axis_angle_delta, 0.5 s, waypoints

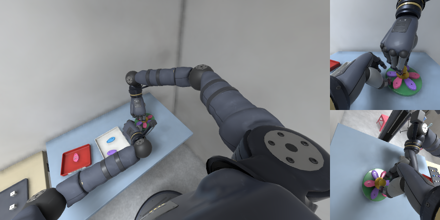R 530 -165 51, 16 -7 -99, -91 38 -17, 10, tips 14 29 124, 15 64 125, 6 44 71, -10 40 63, -21 39 57. L 515 -112 33, 52 -40 -75, -82 -49 -31, 19, tips 16 -23 124, 15 -71 126, 7 -43 74, -10 -40 66, -21 -39 59. Base. Camera 115 -42 587, 55 -36 -75, -54 -84 0

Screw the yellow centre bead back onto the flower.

right position: 0.1 0.0 -0.2; rotation: 0.00 0.00 -1.00 63.9; gripper: 0.0; thumb: 0.2 1.3 -0.4; index: 0.2 -1.4 -0.4; middle: 0.0 0.0 -0.6; ring: 0.0 0.1 -0.6; little: 0.0 0.1 -0.4
left position: 0.0 0.0 -0.4; rotation: 0.97 0.24 0.01 0.5; gripper: 2.4; thumb: -0.5 0.6 0.0; index: 0.0 0.0 0.0; middle: 0.0 0.0 0.0; ring: 0.0 0.0 0.0; little: 0.0 0.0 0.0
base: 0.0 0.0 0.0
